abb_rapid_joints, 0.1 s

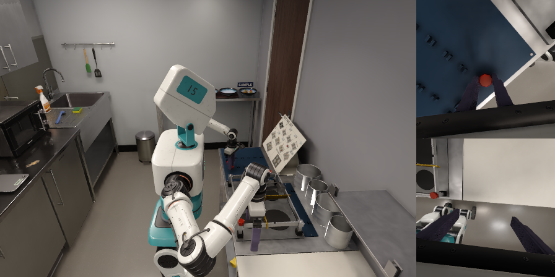R joints 113 74 -81 120 -67 113 -128, 330 -330 310, 0 0 -100, 0 -100 0, 128. L joints 74 94 -97 109 -97 68 -17, 317 496 25, 0 0 -100, -55 -84 0, 31. Torso joints 400. Base. Camera 188 -986 1046, -2 88 -47, 100 2 -1
T_ROB_R: MoveAbsJ [113.1,73.7,-80.7,120.2,-67.2,113.1,-128.2], vmax, fine, tool0;
T_ROB_R: g_MoveTo 128.0;
T_ROB_L: MoveAbsJ [73.8,94.5,-96.7,109.0,-96.7,68.1,-17.5], vmax, fine, tool0;
T_ROB_L: g_MoveTo 31.0;
Set_torso [399.8];
Set_base [0.0,0.0,0.0];

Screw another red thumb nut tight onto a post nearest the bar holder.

T_ROB_L: MoveAbsJ [74.8,95.6,-94.7,110.1,-95.7,71.0,-16.3], vmax, fine, tool0;
T_ROB_L: g_MoveTo 21.4;
